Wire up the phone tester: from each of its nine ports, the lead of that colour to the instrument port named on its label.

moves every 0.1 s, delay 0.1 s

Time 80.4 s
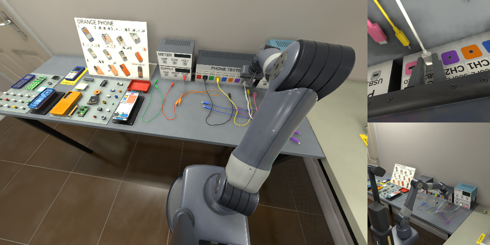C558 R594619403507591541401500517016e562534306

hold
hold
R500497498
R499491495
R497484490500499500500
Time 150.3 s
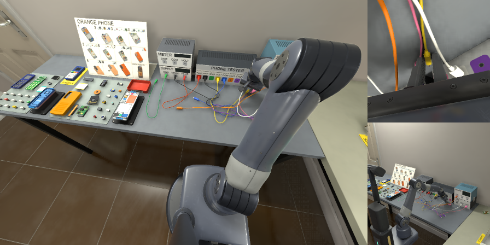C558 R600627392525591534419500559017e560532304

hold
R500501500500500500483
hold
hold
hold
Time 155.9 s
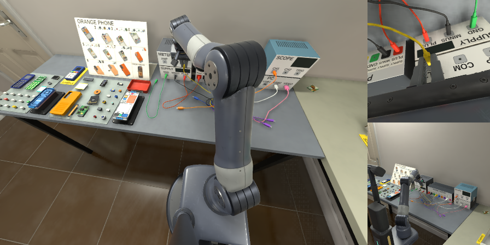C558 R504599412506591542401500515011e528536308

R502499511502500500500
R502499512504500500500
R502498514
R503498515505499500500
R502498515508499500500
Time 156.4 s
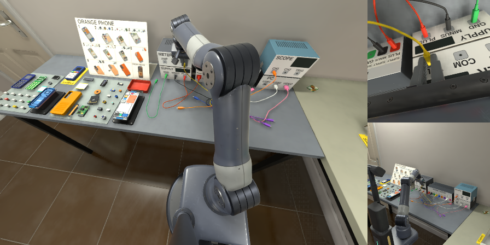C558 R505599416507591542401500515011e527538312

R502498515509500500500
R502498512507500500500
R502498510504500500500
R501498507502500500500
R501499504501500501500
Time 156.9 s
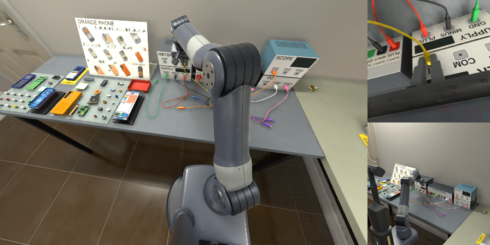C558 R505599416507590544401500514011e527537312

R501499501500500501500
R501499500499500501500
R501499499
hold
hold
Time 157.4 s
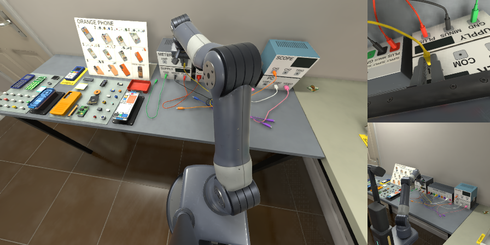C558 R504599415506590542401500514011e527537311

R501499500500500500513
hold
hold
hold
R500497496
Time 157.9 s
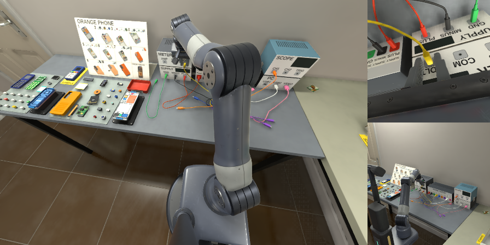C558 R504599415506590542401500514024e527537311

R500493490
R499487483500499500500
R498483475500497500500
R497485470500490500506
R498492467500480500500
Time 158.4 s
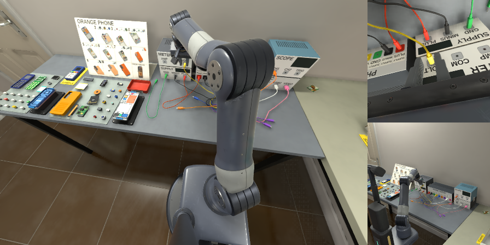C558 R503593407504590543401500511024e529533305

R499500468499473500500
R500504469499470500500
R500507470500468500500
R500508471500468500500
R499510471500468500500
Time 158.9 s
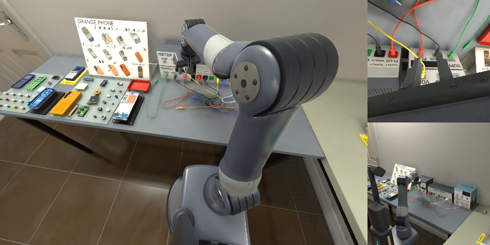C558 R502595391483590539409500459030e535525290

R500512471499467500500
R500514471499468500500
R500516470500468500500
R500518470500467500500
R500520470500467500500
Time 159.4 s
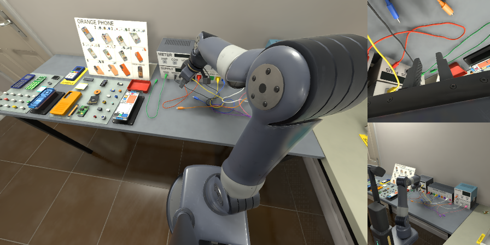C558 R502602375463590522448500415030e539523284

R500521471500468500500
R500520473500471500500
R500516478499476500500
R501510485500483500500
R501506491500491500500
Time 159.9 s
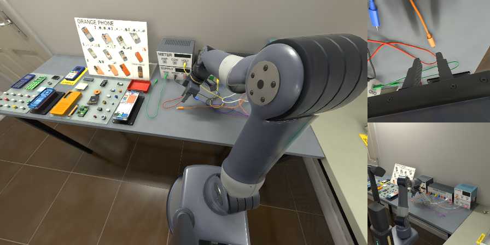C558 R501613362457590501498500400030e540523286

R501502496500496500500
R500500499
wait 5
R500499500
hold
hold
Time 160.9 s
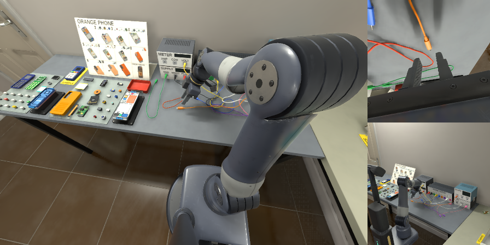C558 R501614360457590499504500400030e540524287

hold
R499507499500500500494
R497514498
R495520498500501499500
R494523498
R495523498
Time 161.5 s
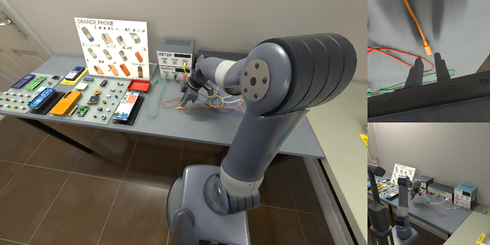C558 R499621360458591499503500400024e539524289

R496518499
R497511499
R498505499
R500502500
R501500500
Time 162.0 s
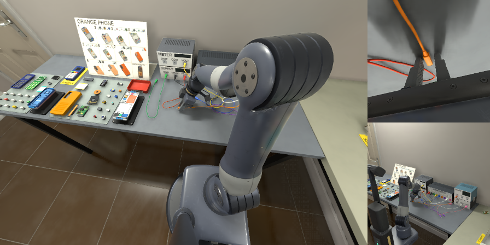C558 R497628360458591499503500400024e537526293

hold
R500499499500500500477
hold
hold
R501499500
hold
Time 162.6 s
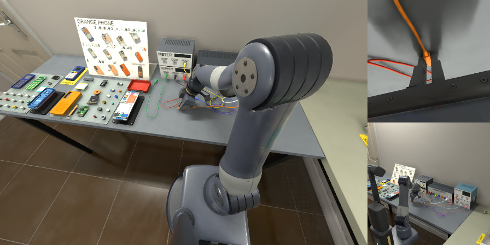C558 R497628360458591499503500400011e537526293

hold
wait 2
R503493499
R506485500
R511475500500502500500
R518468501500507500500
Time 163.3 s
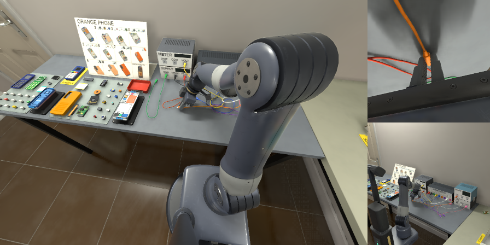C558 R498625360458591499503500400011e538525292

R529472502500516500500
R538482503500525501500
R543490503500531501500
R543494504500531500500
R542496505500531499500
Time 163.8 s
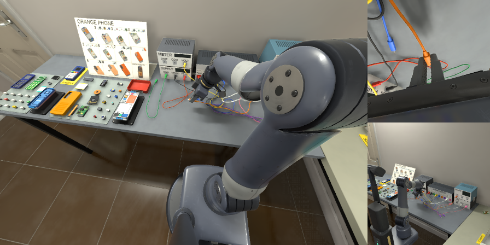C558 R515613361459590514468500405011e543521279

R543496505500532499500
R544497505500532499500
R545498506500531500500
R546498508501532500500
R546499510500532499500
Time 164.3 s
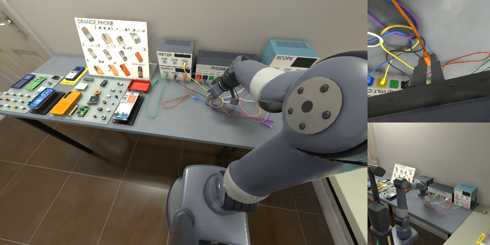C558 R538611364474590534420499440011e546520270

R546500516500531499500
R544500523500529499500
R538500532500526500500
R531500540501521500500
R525502544501517499500
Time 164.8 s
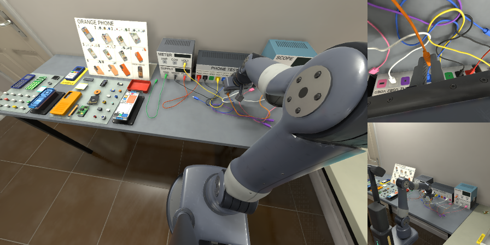C558 R562611375496591542400500491011e548521277

R521504544500513499500
R515510538500509500500
R509515528501505500500
R505516517501503500500
R502513510
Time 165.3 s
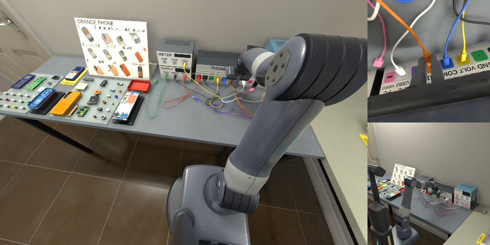C558 R572616396505590542401500513011e552527296

R501507504
R500502501
hold
hold
hold
R502499503502500500500
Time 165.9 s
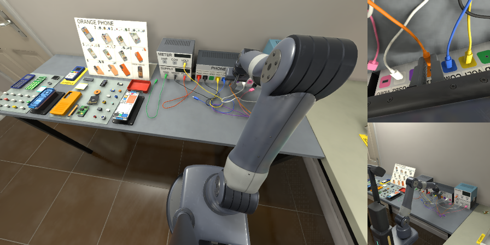C558 R573619399506590542401500514011e553529300

R504499508503500499500
R504499509
R503499508501500500500
R502499507
R502500508501500500500
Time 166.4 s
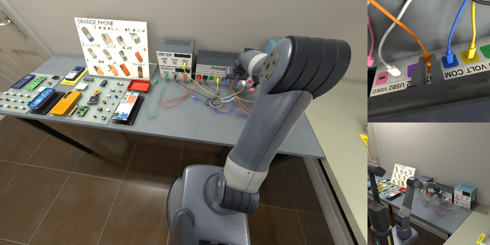C558 R574619403507589545401500514011e554530302

R502499510502500500500
R502498513504500500500
R502498514504500499500
R502498515505500499500
R502498516508500499500
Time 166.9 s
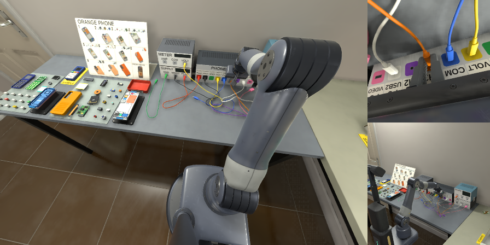C558 R575620406507589545401500514011e555532306

R502498515509500499500
R502498513
R502498511504499499500
R501498508502499500500
R501498505501500500500
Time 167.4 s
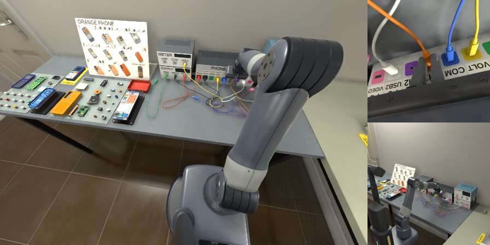C558 R575620406507588546401500514011e554532305

R500498502500500500500
R500498501500500500500
R500498500
hold
hold
R500498500500500500510
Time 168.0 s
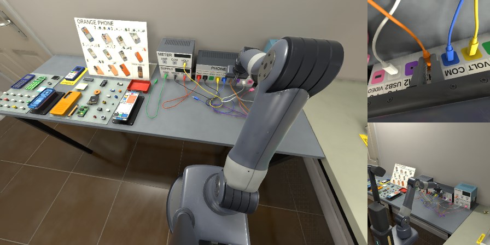C558 R574620405506589545401500514011e554532304

R500498500500500500507
hold
hold
hold
R500499498499500500500
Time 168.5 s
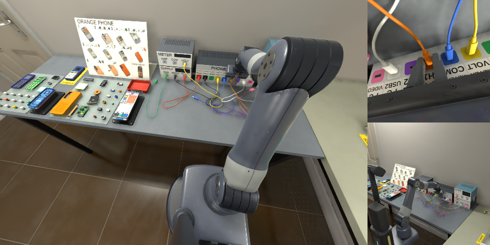C558 R574619406506589545401500514018e554532304

hold
R500499498498499500500
hold
R501500498
hold
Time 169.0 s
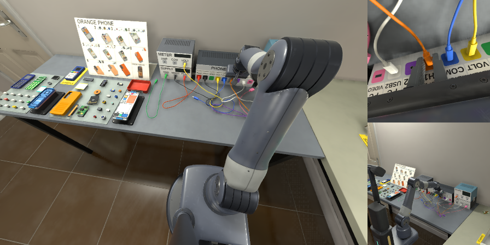C558 R574619405506590543401500513018e554532305

R500499499500501500483
hold
hold
hold
hold
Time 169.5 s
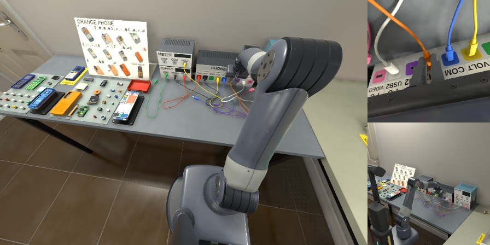C558 R574619405507590543401501514011e554532305

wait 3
R501499504501499500500
R502499508503499500500
R502499513504500500500
R503499516506500499500
R503499517508500499500
R503499516509500499500
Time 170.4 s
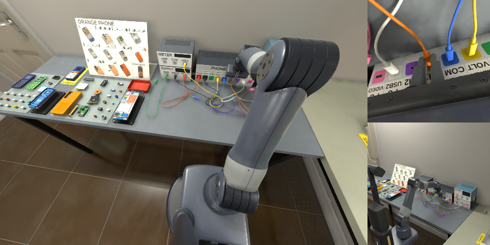C558 R575619406506590542401500514011e555533307

R503499514507500499500
R502499511504500499500
R502499508502500499500
R501499505501500500500
R501499503500499500500
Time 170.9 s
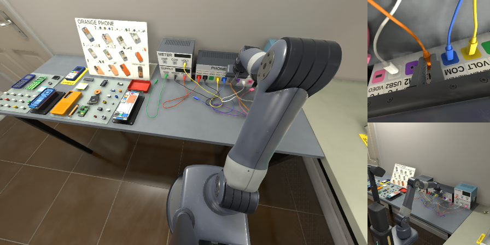C558 R575619406506590544401500514011e555532306

R501500501499499500500
R501500501
hold
hold
R501500501500500500513
hold
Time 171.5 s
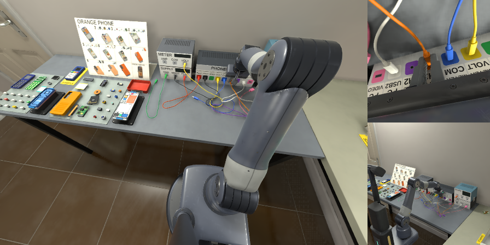C558 R574619405506590543401500513011e555532305

hold
R500499499
R500496497
R499490494
R500482489501501500513
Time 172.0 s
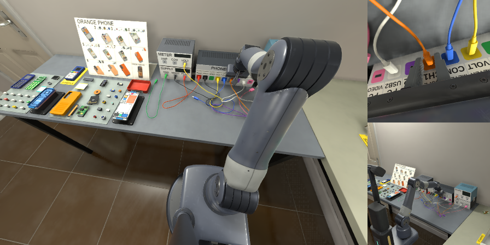C558 R574619405506590542401500513024e554532305

R502476484501502500500
R510473477501505500500
R521476471503510499500
R530480467505514499500
R535483467505517498500
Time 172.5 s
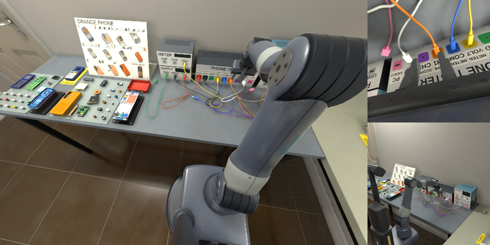C558 R579607395510589544402500522037e553526293

R538492475505517498500
R540503489505517498500
R537514504504515498500
R530523518503512498500
R521523522502507498500
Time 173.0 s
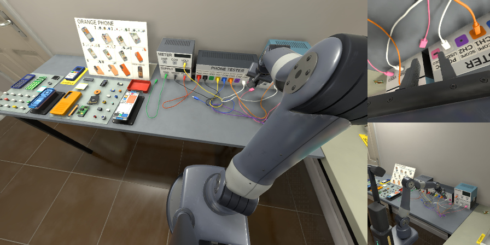C558 R599606386527584547414499550037e555524287

R513517517501504499500
R507508509501502499500
hold
hold
hold
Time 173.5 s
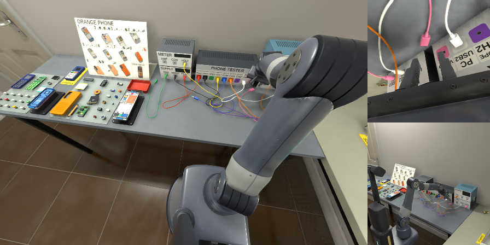C558 R606613394532583546418500557037e559528296

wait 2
R500506500501502499505
R501514500503503498500
R502522502505504497500
R503524503505504497500
R503522504503503498500
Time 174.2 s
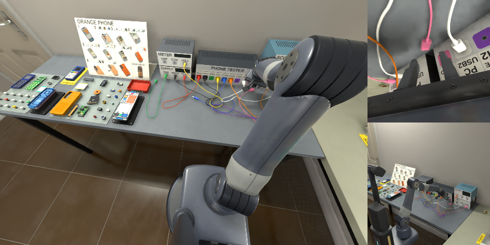C558 R606619394536580548420500560042e559529298

R504516505
R504510504
R503505502
hold
hold
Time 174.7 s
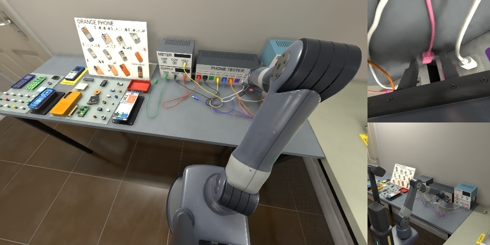C558 R608627397539578549422500562042e561532304

R500499499500500499460
hold
hold
hold
hold
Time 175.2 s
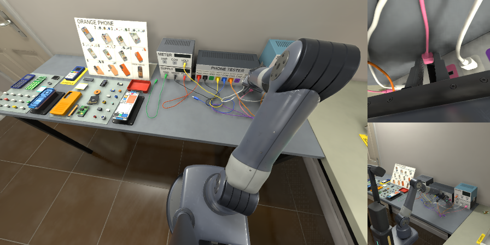C558 R608627397540577549422500562020e561533304

hold
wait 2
R499498498500498500500
R498496497500495500500
R496493495501492500500
R495491494500490501500
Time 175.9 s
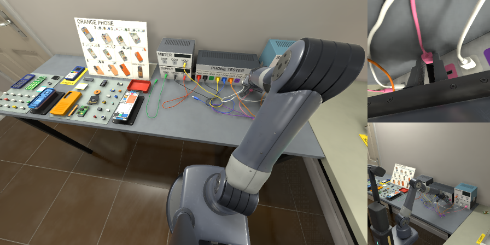C558 R607626396537577551419500558019e561532303

R495490494500490501500
R495491494500490500500
R496493495500489500500
R497494497500490500500
R498495499500490500500
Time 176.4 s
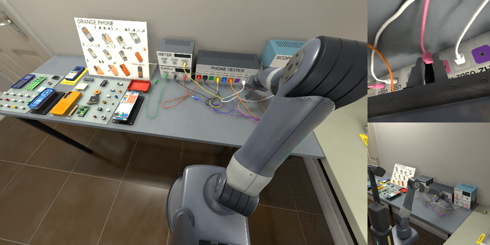C558 R605622393526577558409500541019e561529297

R498495501500490500500
R498495501500491500500
R498496501500491500500
R498496501500491500500
R499496501500491500500
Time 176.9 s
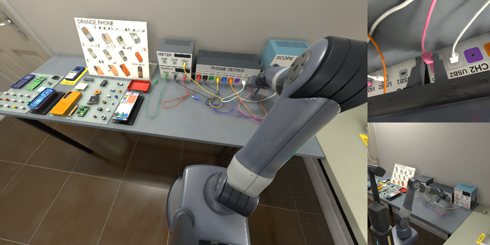C558 R603620394515577561403500525019e562528295

R499496500500492500500
R499497500500494500500
R499498500500497500500
hold
hold
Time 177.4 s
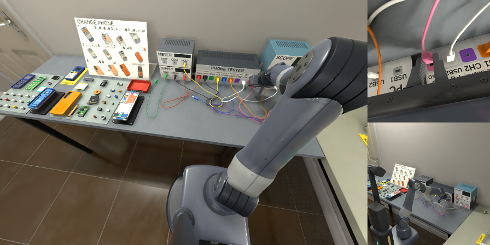C558 R603618395509577563401500514019e564529295

R500500501498501500500
R500500504497501500500
R500500506497501500500
R499500506497502500500
R500500506
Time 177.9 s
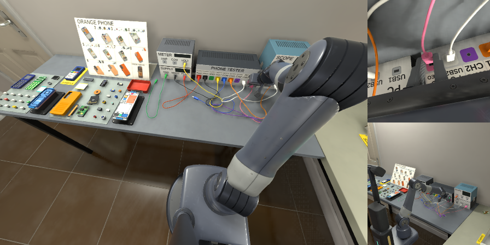C558 R603619397510580559401500516019e564530297

R501499506
R501499507
R501499508501500500500
R501500511502500500500
R502500512503500500500
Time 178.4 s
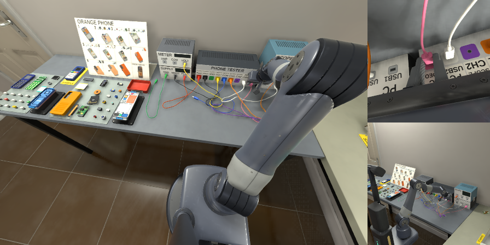C558 R603618400510581558401500517019e564531300

R502500513504500499500
R502500516505500499500
R502499516507500499500
R502499516508501499500
R502499514506501499500
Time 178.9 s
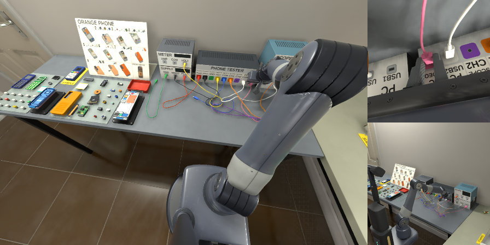C558 R603618402510579560401500516019e565532301

R502500511503501499500
R501500508502500499500
R501500505500500500500
R500500503499500500500
R500500501499500500500
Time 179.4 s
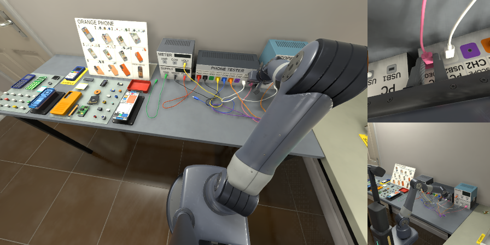C558 R603618401510580559401500516019e565531300

hold
hold
R500500501500500500513
hold
hold
hold
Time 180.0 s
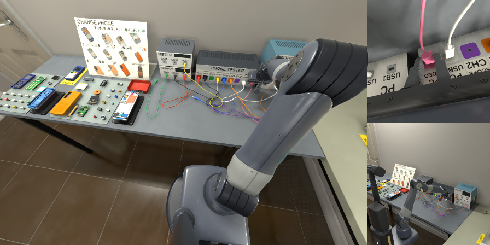C558 R603618401510581558401500516028e565531300

R500498499
R499494496
R499488493500501500500
R499480486500502500500
R499477480500506500497
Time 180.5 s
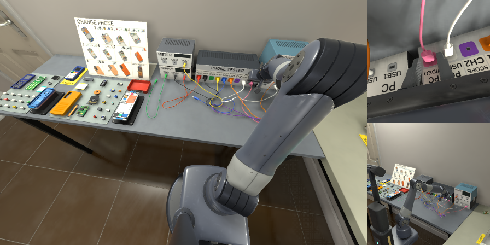C558 R603616400510581558401500517032e564530298

R500483473499515501500
R501492469498523501500
R502498466497528501500
R503501465497530501500
R503502465497531502500
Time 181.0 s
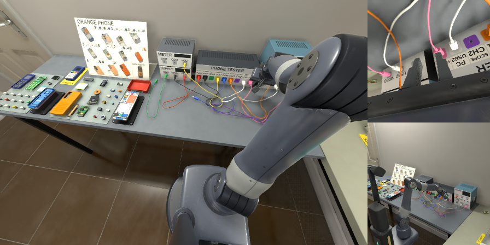C558 R603609385526583550411500546029e557524287

R503502466498531502500
R503502466498532502500
R503503466498531503500
R503503465498530503500
R503502465499531503500
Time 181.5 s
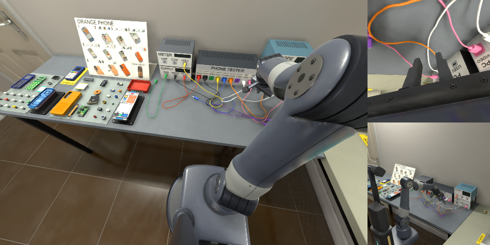C558 R605611366545586525451500587029e553522281

R503502465499531503500
R502503465499531503500
R502503465500531503500
R502503466500531503500
R502502468500529503500
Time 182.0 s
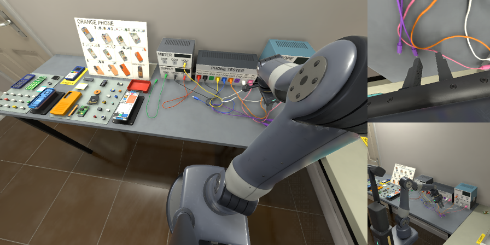C558 R606612348546589497507500600029e552522280

R502502471501526503500
R501502478501519502500
R501501486500512501500
R500500494
hold
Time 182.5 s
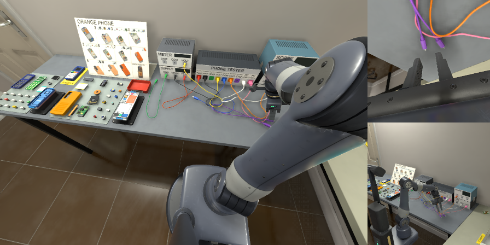C558 R607614334538591480546500589029e553522278

R500499500500500500500
hold
R500501499500500500495
R501507498500502500500
R501514498500504500500
R502521497500505500500
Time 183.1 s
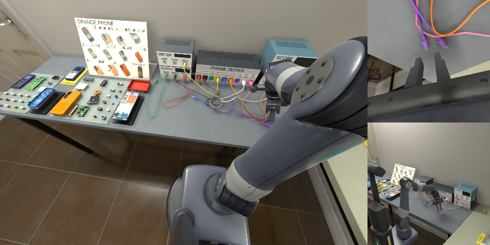C558 R607615334537591479549500587024e554522279

R502525495500505500500
R503523495
R504519497500501500500
R503511498
R502506499
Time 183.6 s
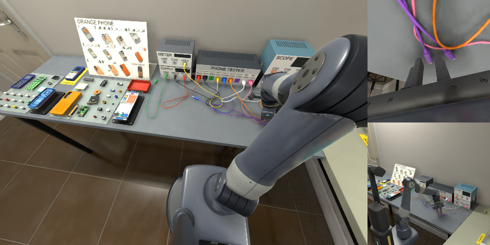C558 R608627332536590477554500584024e557524285

hold
hold
R500500499500500500477
hold
hold
hold
